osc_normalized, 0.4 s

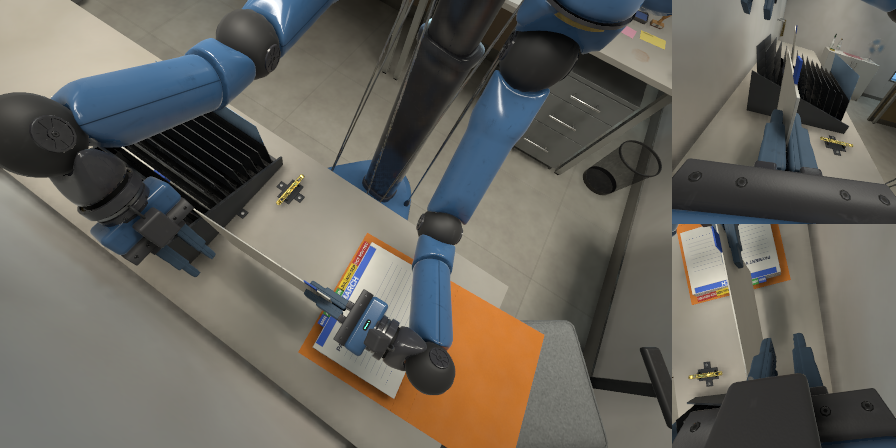R 705 65 311, -10 49 -87, 98 19 0, 22. L 603 214 221, 18 -97 -16, -98 -20 8, 6. Base. Camera 681 260 760, -34 -19 -92, -69 71 11

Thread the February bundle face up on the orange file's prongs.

[-0.038, 0.054, -0.122, -0.020, 0.030, 0.013, 0.53, 0.361, -0.026, 0.013, 0.042, -0.072, -0.009, 0.99, 0.000, 0.000, 0.000]
